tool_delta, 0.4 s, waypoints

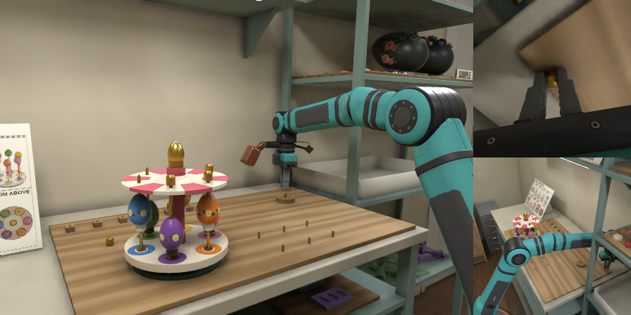R 176 292 1225, 0 100 0, 21 0 -98, 15. Base. Camera 318, 0 16 99, 100 -1 0

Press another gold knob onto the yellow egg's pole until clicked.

R478523476501500500485 B500500500
